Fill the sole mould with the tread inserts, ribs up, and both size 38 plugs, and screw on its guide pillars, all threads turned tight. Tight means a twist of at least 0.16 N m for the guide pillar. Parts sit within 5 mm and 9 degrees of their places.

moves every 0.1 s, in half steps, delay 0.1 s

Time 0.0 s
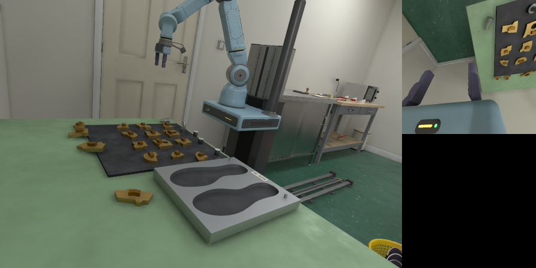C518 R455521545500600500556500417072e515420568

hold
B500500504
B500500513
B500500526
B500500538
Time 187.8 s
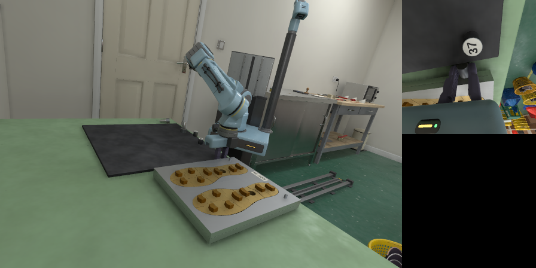C518 R532585434500600500582500557019e499501500

hold
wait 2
R500488500
R496476502500502500500
R480468511500518500500e489484522
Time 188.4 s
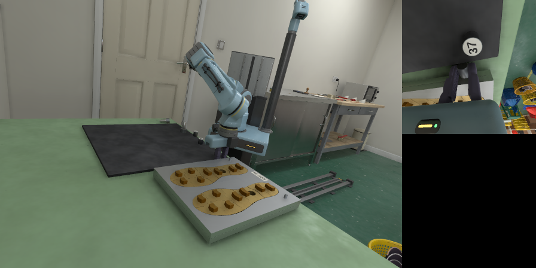C518 R532585434500600500582500557019e499501501

R459470521500534500500
R447478529500542500500
R443488533502546500500
R441496532502548500500
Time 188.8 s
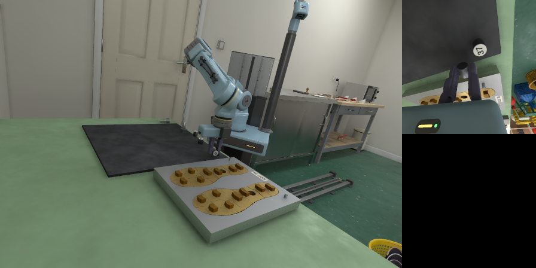C518 R525579438500600499593500538019e496496507

R443500533500548500500e473494539
R441504532500548500500
R443508533500546500500
R457512525500536500500
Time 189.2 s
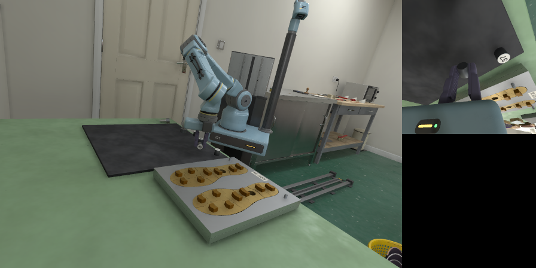C518 R514578444500600500600500507019e490494516

R472514515500524500500
R486510508502512500500
R496504502
R500500500500500500500
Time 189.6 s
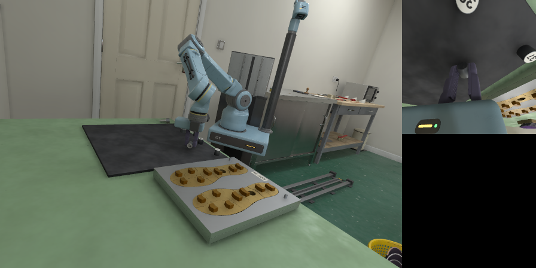C518 R505581449500600500598500482019e488494520

hold
R500500500
R500504500
R500506500
R500508500
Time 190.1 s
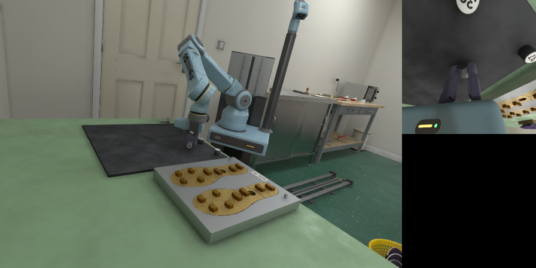C518 R505581449500600500598500482019e488494519

R500508500
R500508500
R500508500
hold
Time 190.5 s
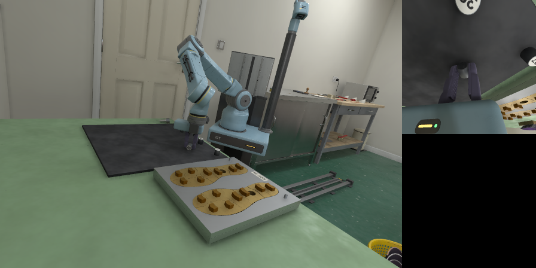C518 R505583449500600500598500482019e487495519

R500500500
hold
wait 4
R500500500500500500510
R500500500500500500507
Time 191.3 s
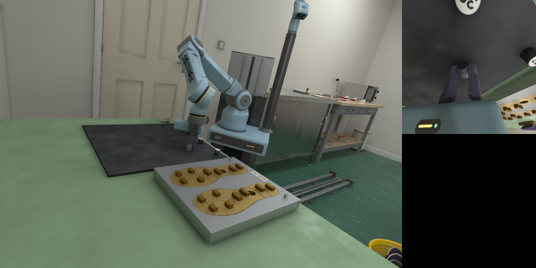C518 R505583449500600500598500482019e487495519

hold
hold
hold
R502500500
